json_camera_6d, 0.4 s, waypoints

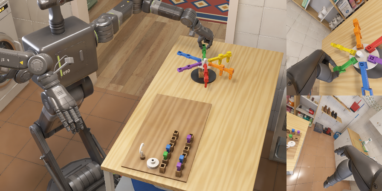R -260 85 1454, 3 77 63, 68 45 -58, 96, tips 15 -12 123, 21 106 124, 4 106 125, -13 107 122, -28 104 102. L 339 -265 2251, 1 64 76, -100 -4 4, 5, tips 15 -32 124, 16 -59 125, 7 -45 63, -10 -43 56, -22 -42 51. Base. Camera 1352, -3 -78 -63
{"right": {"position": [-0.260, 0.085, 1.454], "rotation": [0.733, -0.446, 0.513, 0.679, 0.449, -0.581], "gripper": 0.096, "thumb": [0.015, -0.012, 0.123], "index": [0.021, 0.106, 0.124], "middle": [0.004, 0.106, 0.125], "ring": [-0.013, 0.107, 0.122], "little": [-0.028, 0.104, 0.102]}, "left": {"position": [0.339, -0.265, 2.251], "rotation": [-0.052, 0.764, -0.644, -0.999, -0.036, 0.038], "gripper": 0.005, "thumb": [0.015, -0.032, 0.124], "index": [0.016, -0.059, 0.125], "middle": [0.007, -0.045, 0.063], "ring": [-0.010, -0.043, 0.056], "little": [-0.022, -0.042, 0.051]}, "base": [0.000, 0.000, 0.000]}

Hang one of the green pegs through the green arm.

{"right": {"position": [-0.260, 0.084, 1.453], "rotation": [0.733, -0.446, 0.514, 0.680, 0.448, -0.581], "gripper": 0.096, "thumb": [0.015, -0.012, 0.123], "index": [0.021, 0.106, 0.124], "middle": [0.004, 0.106, 0.125], "ring": [-0.013, 0.107, 0.122], "little": [-0.028, 0.104, 0.102]}, "left": {"position": [0.338, -0.260, 2.255], "rotation": [-0.053, 0.764, -0.643, -0.999, -0.035, 0.041], "gripper": 0.000, "thumb": [0.017, -0.044, 0.121], "index": [0.017, -0.048, 0.122], "middle": [0.007, -0.045, 0.063], "ring": [-0.010, -0.043, 0.056], "little": [-0.022, -0.042, 0.051]}, "base": [0.000, 0.000, 0.000]}
